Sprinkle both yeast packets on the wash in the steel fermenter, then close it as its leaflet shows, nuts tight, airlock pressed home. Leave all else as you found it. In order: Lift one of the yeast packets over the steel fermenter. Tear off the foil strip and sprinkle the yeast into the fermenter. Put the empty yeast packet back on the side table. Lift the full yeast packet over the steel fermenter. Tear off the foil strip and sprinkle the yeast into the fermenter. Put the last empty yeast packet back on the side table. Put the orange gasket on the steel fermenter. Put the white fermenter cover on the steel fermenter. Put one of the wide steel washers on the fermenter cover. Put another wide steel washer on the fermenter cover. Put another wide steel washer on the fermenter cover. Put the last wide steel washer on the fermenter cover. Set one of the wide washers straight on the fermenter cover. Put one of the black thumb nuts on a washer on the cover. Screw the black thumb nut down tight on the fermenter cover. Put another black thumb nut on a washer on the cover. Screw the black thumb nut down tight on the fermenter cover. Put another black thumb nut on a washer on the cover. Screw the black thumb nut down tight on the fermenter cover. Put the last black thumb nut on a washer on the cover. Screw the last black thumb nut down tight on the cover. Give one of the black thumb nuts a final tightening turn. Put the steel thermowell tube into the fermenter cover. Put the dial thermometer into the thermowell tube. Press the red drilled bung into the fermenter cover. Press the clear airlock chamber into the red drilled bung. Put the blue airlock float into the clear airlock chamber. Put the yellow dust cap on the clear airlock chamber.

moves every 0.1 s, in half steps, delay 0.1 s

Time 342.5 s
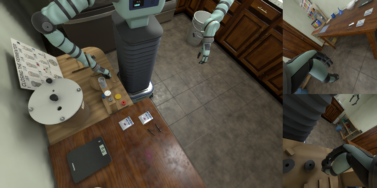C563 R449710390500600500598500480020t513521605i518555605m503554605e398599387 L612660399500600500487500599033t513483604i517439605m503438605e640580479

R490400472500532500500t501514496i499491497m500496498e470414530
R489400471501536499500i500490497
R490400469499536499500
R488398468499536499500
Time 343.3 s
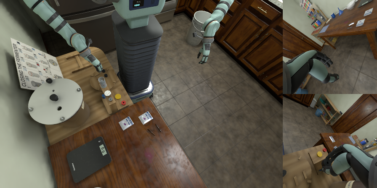C563 R444668376500600500577500436020t513522604i518555605m503553605e387565409 L612660399500600500487500599033t513483604i517439605m503438605e640580479

R475420435500530500500
R472430424499528501500
R470442414499524501500
R468454407500520500500
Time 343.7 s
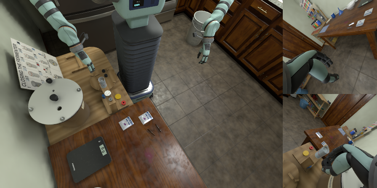C563 R438649360500600500558500418020t513522604i518555605m503553605e389553416 L612660399500600500487500599033t513483604i517439605m503438605e640580479

R468468404499516499500
R468480401499512499500
R466488400499508499500
R463496400499506499500
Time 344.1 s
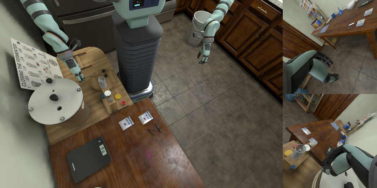C563 R431644338500600501549501413020t513522604i518555605m503553605e389559408 L612660399500600500487500599033t513483604i517439605m503438605e640580479

R462500401497506500500
R465500401497506500500
R466502403499506501500
R466502400499506501500t502514497i499490497
